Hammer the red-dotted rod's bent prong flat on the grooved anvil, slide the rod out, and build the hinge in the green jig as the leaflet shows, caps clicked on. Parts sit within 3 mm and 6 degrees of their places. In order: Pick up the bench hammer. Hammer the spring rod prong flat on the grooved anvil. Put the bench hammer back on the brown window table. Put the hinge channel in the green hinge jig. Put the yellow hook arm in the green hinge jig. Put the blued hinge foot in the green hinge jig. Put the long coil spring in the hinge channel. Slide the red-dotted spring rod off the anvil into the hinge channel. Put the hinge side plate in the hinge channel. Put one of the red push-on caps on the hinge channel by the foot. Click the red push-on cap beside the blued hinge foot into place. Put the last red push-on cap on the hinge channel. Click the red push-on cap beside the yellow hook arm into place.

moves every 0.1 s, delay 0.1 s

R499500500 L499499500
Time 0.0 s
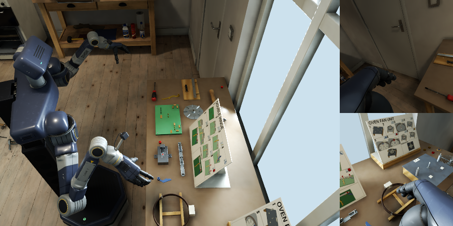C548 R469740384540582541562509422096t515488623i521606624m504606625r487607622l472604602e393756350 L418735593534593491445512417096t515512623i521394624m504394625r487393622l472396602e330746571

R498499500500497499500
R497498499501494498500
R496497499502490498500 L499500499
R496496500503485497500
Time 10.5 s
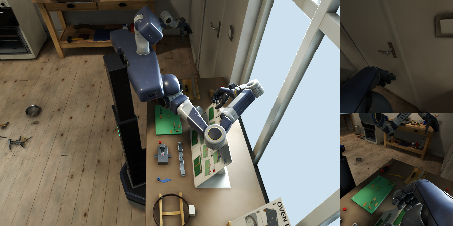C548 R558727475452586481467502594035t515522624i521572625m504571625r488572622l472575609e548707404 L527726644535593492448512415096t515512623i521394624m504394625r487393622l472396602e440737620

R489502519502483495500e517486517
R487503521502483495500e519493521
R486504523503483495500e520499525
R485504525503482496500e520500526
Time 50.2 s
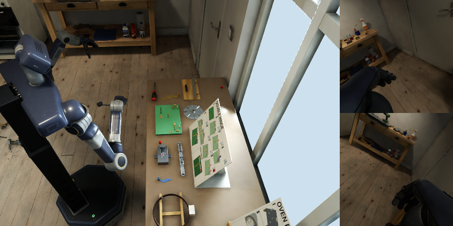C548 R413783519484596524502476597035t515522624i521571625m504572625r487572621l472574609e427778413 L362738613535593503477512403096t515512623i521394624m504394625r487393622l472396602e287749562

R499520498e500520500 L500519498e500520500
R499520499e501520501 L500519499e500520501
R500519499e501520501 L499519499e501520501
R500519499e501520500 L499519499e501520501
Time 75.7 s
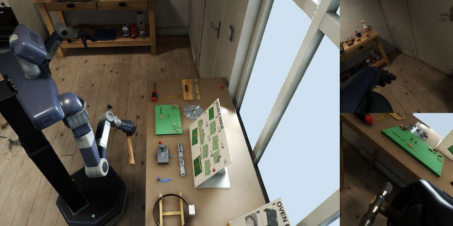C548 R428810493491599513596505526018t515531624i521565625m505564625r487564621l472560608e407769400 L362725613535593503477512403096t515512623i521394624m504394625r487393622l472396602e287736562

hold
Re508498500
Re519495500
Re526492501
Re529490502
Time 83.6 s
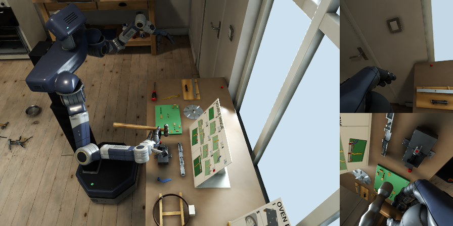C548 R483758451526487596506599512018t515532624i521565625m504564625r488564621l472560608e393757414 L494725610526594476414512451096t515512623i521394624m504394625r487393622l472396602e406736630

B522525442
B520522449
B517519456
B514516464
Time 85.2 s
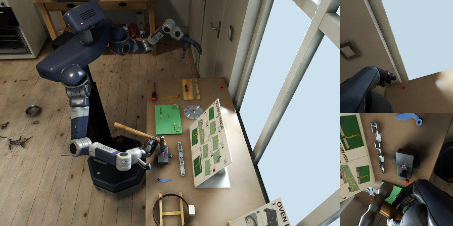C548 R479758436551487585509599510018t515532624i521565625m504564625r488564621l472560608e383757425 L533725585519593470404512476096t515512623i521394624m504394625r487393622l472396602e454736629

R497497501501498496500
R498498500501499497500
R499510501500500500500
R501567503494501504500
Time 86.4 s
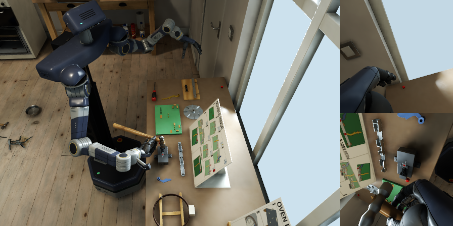C548 R478757436549484586512599511018t516532624i521566625m504565625r488564622l472560608e383758425 L533725585519593470404512476096t515512623i521394624m504394625r487393622l472396602e454736629

Rt500525489i499481493m500490496r500496499
hold
R498498500t499525490m500489496
hold
hold
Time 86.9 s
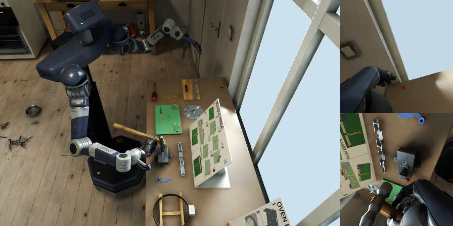C548 R478757436549484586512599512018t515532624i521565625m504565625r487564622l472560608e383758425 L533725585519593470404512476096t515512623i521394624m504394625r487393622l472396602e454736629

hold
R500500501498500502500
R501500502495499504500t499526490i499482494
R500500502496499503500
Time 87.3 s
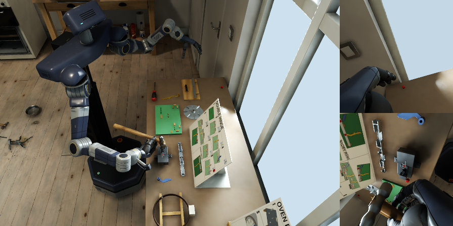C548 R478757435549486586511599510018t515532624i521565625m504565625r487565622l472560608e383758425 L533725585519593470404512476096t515512623i521394624m504394625r487393622l472396602e454736629

R499510502498499502500
R502567504494500504500e499511513
R503606505490501506500t498526489e500517521
R499520502498500501500e500504505
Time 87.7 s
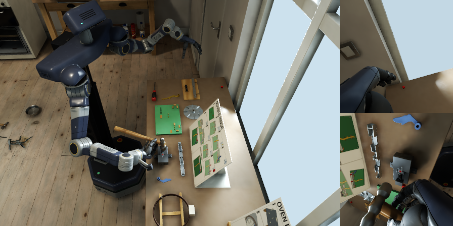C548 R480770436549495587506600503018t514531624i521564625m504565625r487564622l472560608e383759426 L533725585519593470404512476096t515512623i521394624m504394625r487393622l472396602e454736629

R496413497508500496500e501485482
R495413497507500496500t509528489i500487495m501490496
R495466501
hold
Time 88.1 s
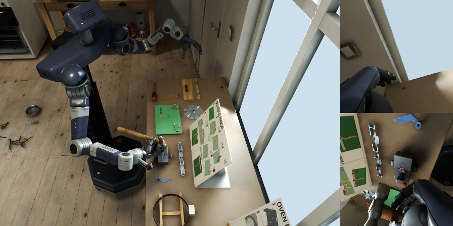C548 R479759436549491587507600506018t509530624i521562625m504565626r487567623l473560608e383757424 L533725585519593470404512476096t515512623i521394624m504394625r487393622l472396602e454736629

hold
Rt502526490i498482494
R499498500
Rt500526490i499482494
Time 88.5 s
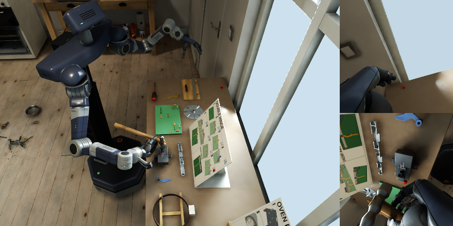C548 R479758436549490587507599507018t514532623i521565625m504565626r487564622l472560608e383757423 L533725585519594470404512476096t515512623i521394624m504394625r487393622l472396602e454736629

hold
R499498500
hold
Rt499526490
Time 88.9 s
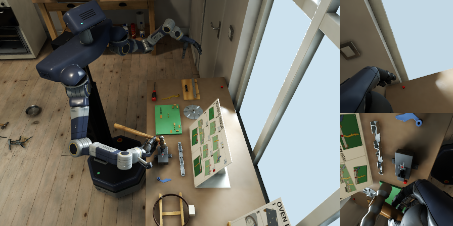C548 R479758436549490587508599507018t513532624i521565625m504565626r487565622l472560608e383756423 L533725585519593470404512476096t515512623i521394624m504394625r487393622l472396602e454736629

hold
R499500502500499501500
R500502504499498502500
R500502504499499503500
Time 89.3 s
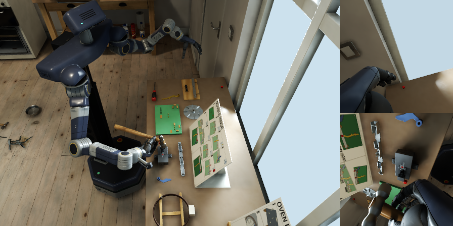C548 R479758436548491587507600507018t511531624i521564625m504565626r487566622l472560608e384756423 L533725585519593470404512476096t515512623i521394624m504394625r487393622l472396602e454736629

hold
R500536502496500502500
R503601504490500505500t499526489i499484494e501516520
R501573504e500511513
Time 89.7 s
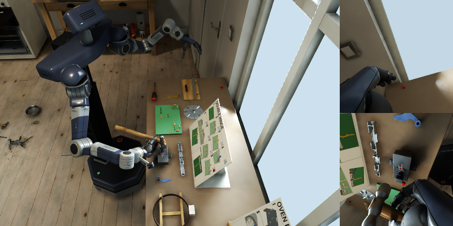C548 R479765437548495588503600504018t511531624i521564625m504565626r487566622l472560608e384757424 L533725585519593470404512476096t515512623i521394624m504394625r487393622l472396602e454736629

R497455499504500498500e500492490
R496402495509500495500t512529489i500489496m500491496r501492497e502483479
R494440499e503488487
Re502496496
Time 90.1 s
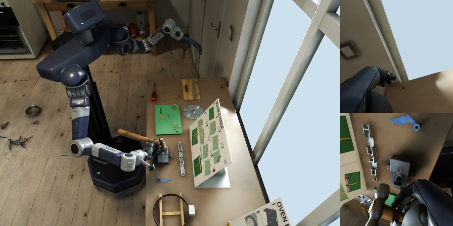C548 R480763437548494588504600505018t508531623i521563624m504565626r487568623l473560608e384756423 L533725585519594470404512476096t515512623i521394624m504394625r487393622l472396602e454736629

Rt506527489i499484495r500496499
Rt502525490i499480494m501490497
R499498500
Rt500525490m500489496
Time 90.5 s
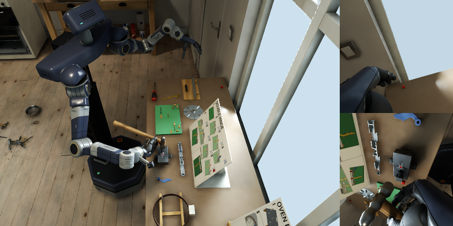C548 R479759437547493588504600506018t516533623i522567626m504565626r487564622l472560608e385755422 L533725585519593470404512476096t515512623i521394624m504394625r487393622l472396602e454736629

Re495492492
R499498501e490484484
Re489480481
Rt501525490r501496499e489478481
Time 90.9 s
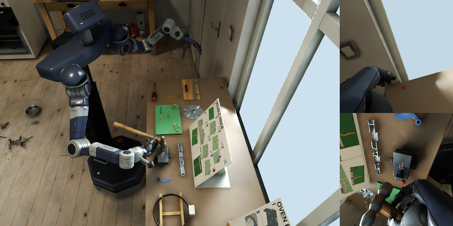C548 R479759437547493588504600506018t514533624i522566626m504565626r487565622l472560608e382752419 L533725585519593470404512476096t515512623i521394624m504394625r487393622l472396602e454736629

Re490476482
Re492474483
Rt500525490e494473483
Re496476486
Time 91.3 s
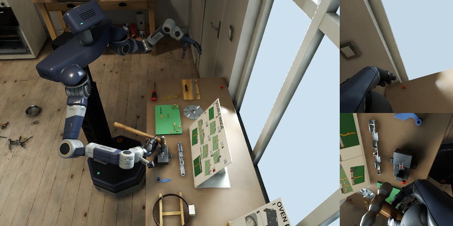C548 R479759437547493588504600506018t513533624i522566626m503566626r488565622l472560608e377739409 L533725585519593470404512476096t515512623i521394624m504394625r487393622l472396602e454736629

hold
R499499500
hold
hold
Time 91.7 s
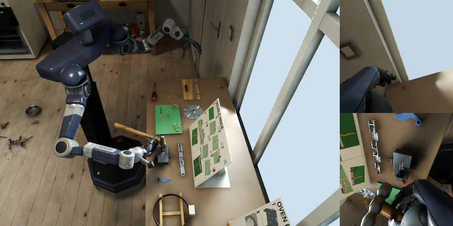C548 R479759437547493588504600506018t512533624i522566626m503566626r488565622l472560608e376736408 L533725585519593470404512476096t515512623i521394624m504394625r487393622l472396602e454736629

R499496499499499500500
R498493498498498501500t500525490i498482494m501489496
hold
R499509501499500501500e502499499
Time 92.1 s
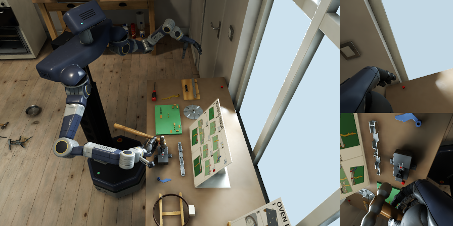C548 R479758436546494589503600504018t512533624i521566626m504566626r488565622l472560608e377735407 L533725585519593470404512476096t515512623i521394624m504394625r487393622l472396602e454736629

R502567503493501503500e508516508
R502606505489500505500e515528515
R499520503499500501500e504506503
R497412497508500496500e490476487
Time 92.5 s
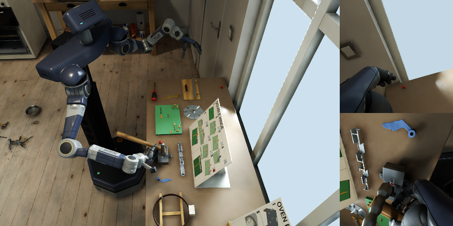C548 R480783437546504589499600496018t511532624i520565625m504565626r488566622l472560608e380741410 L533725585519593470404512476096t515512623i521394624m504394625r487393622l472396602e454736629

R495412496507500496500t512528490i500487496m500490496r500493497e491474487
R495466501
R498494501
Rt504527489i500483494r500498500
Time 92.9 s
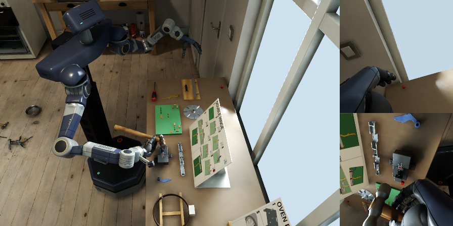C548 R479758436546495589503600503018t511532624i520564626m504565626r488566621l472560608e377733407 L533725586519593470404512476096t515512623i521394624m504394625r487393622l472396602e453736629

Rt501526489i500481493r500500501
R500501500501502499500
R500503500502504499500t501525490m501489496r500497499
hold
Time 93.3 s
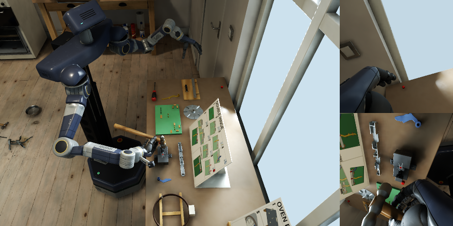C548 R480758436548494588504600505018t511533624i521565626m504566626r487567622l472560608e376735407 L533725585519594470404512476096t515512623i521394624m504394625r487393622l472396602e453736629

R499511501499501501500
R502568503494500504500t501525489r501496499e510518509
R503607505490500506500e517528515
R500520503498500501500e503506503
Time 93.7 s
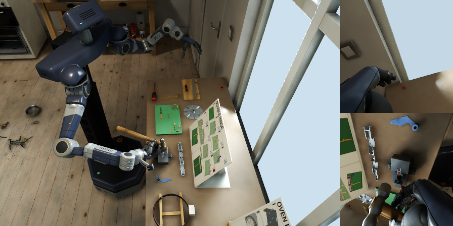C548 R480772436549498587501600501018t510532624i521565625m505566626r487567622l472560608e378739409 L533725585519593470404512476096t515512623i521394624m504394625r487393622l472396602e453736629

R496412497507500496500e488476487
R494412497507500496500t513527491i499488496e490475486
R494466501
hold
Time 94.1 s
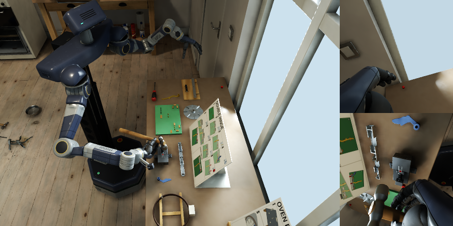C548 R480760436549495587503600504017t507531623i521562625m505566626r488569623l472560608e376735408 L533725585519593470404512476096t515512623i521394624m504394625r487393622l472396602e454736629

Rt506527490i499484494m500490496r500496499
R501499500t502526490i499481493
hold
R498497501499499499500t501525490
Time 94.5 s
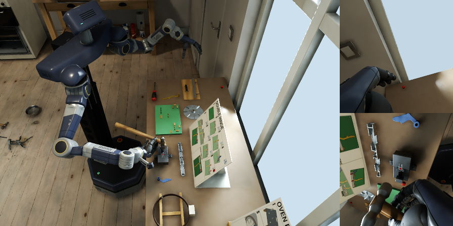C548 R480759436549494587503600505018t512533624i521566626m505566626r488566622l472560608e376735407 L533725585519594470404512476096t515512623i521394624m504394625r487393622l472396602e454736629

R497498500498497498500
R497498499497497498500t501525489
hold
R500536501496500502500
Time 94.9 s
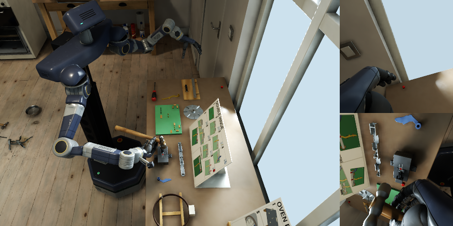C548 R479759436546495589505600503018t509533623i521565625m505566626r488568622l472560608e376735407 L533725585519593470404512476096t515512623i521394624m504394625r487393622l472396602e454736629

R503601505490501506500t502525490e515527515
R501573506493500504500e511518510
R497455499505500498500e495487493
R495401495509500495500t511526490i499486495r500493498e489472484
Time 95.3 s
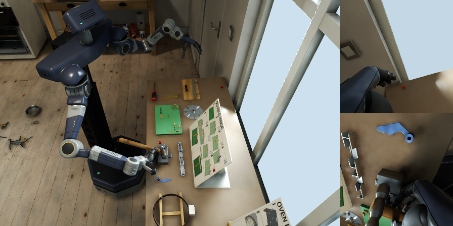C548 R480782437546503589501600496017t506533623i521564625m505567626r488570623l472560608e378739409 L533725585519594470404512476096t515512623i521394624m504394625r487393622l472396602e454736629

R494440499
R497484501
hold
Rt504526490i500482494r500498499
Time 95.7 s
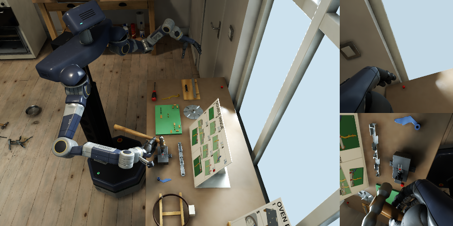C548 R479759436546496589505600502018t512533623i520566625m505566626r487566622l472560608e376734407 L533725586519593470404512476096t515512623i521394624m504394625r487393622l472396602e454736629

hold
Rt502525490i500481494
R497498502
hold
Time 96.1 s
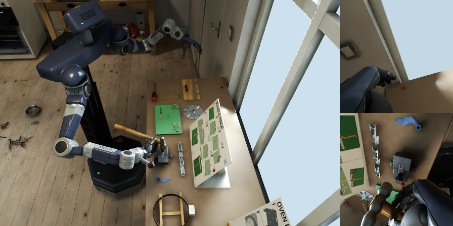C548 R479759436546496589505600502018t512533623i521567625m505566626r487566621l472560608e377734407 L533725585519594470404512476096t515512623i521394624m504394625r487393622l472396602e454736629

Rt501525490
hold
hold
R503499499501499502500
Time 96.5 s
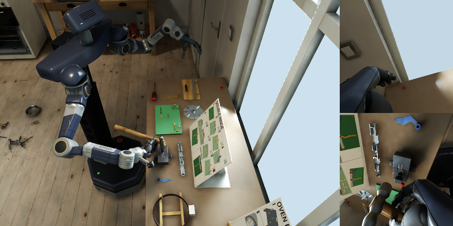C548 R479759436546496589505600502018t510533623i522566625m505566626r487567622l472560608e376735407 L533725585519593470404512476096t515512623i521394624m504394625r487393622l472396602e454736629

R505499498501498504500
R504499499
R501510501
R501567504494500503500t502525490i499483495r501497499e510519510
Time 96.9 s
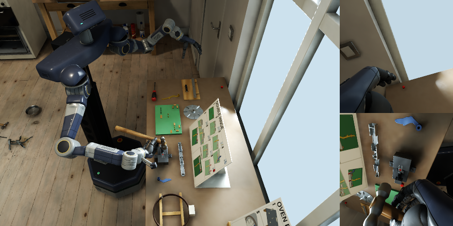C548 R481760435545497589501600503018t510533623i522565625m505566626r487568622l472560608e380733406 L533725585519593470404512476096t515512623i521394624m504394625r487393622l472396602e454736629

R502606506489500506500e517528516
R499520502498500501500e504505503
R496412496508500496500e488475486
R495411496507500496500t515526490i499488495r500494498e490474486
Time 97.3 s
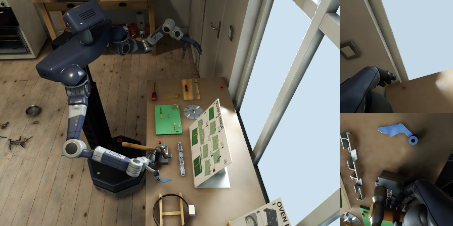C548 R482782436544503590498600497016t503533622i522562625m505567626r488572622l472560608e383740410 L533725585519594470404512476096t515512623i521394624m504394625r487393622l472396602e453736629

R495466501
Rt511527490i499486495r500497499
R500499500t506525490i498483494r500499500
R500499501t503525490i498480493r500501501
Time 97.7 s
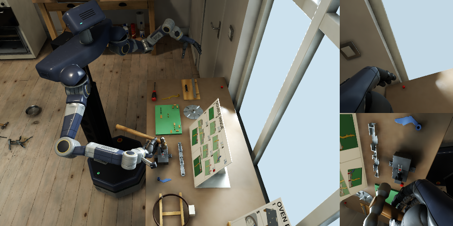C548 R480760435544497590501600503018t511533623i522566626m505567626r488567621l472560608e380733406 L533725586519593470404512476096t515512623i521394624m504394625r487393622l472396602e454736629

R501498504498497500500t502524490m500488495
R502498508494494501500
R504498511490491502500t503524491r500498500
R505499513488489502500
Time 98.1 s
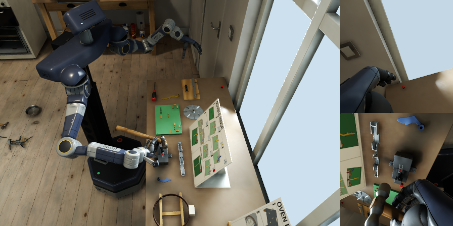C548 R481760437540501592500600499018t508534623i521566625m505567626r488569622l472560608e383731405 L533725585519594470404512476096t515512623i521394624m504394625r487393622l472396602e454736629

R507499515487488502500
R507499516486488502500t504524490i500482493r500497499
R506498516486488502500
R506498516487488502500e527477498
